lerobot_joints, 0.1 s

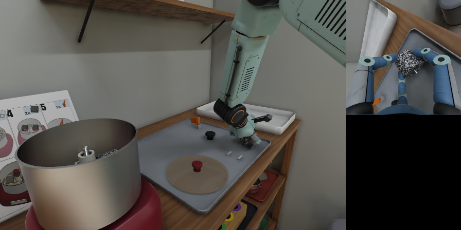R joints 40 41 110 -101 40 -25, 296 -503 54, -13 -79 -60, 12 59 -80, 47, tips 0 -24 143, 33 14 146, -32 13 146. Torso joints 262. Base. Camera 166 258 385, 52 -79 -33, -84 -54 -2
{"j1.pos": 39.9, "j2.pos": 41.1, "j3.pos": 109.9, "j4.pos": -100.8, "j5.pos": 39.8, "j6.pos": -25.1, "grip.pos": 33, "thumb_x.pos": 0.0, "thumb_y.pos": -23.8, "thumb_z.pos": 142.9, "index_x.pos": 33.4, "index_y.pos": 14.0, "index_z.pos": 146.0, "middle_x.pos": -31.8, "middle_y.pos": 13.3, "middle_z.pos": 145.7, "t1.pos": 262.5, "forward.pos": 0.0, "left.pos": 0.0, "turn_left.pos": 0.0}

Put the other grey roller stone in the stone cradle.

{"j1.pos": 40.0, "j2.pos": 38.0, "j3.pos": 110.8, "j4.pos": -98.2, "j5.pos": 39.3, "j6.pos": -28.6, "grip.pos": 23, "thumb_x.pos": 0.0, "thumb_y.pos": -15.5, "thumb_z.pos": 139.7, "index_x.pos": 3.4, "index_y.pos": 5.0, "index_z.pos": 134.0, "middle_x.pos": -2.9, "middle_y.pos": 2.6, "middle_z.pos": 132.9, "t1.pos": 262.5, "forward.pos": 0.1, "left.pos": -0.1, "turn_left.pos": 0.0}
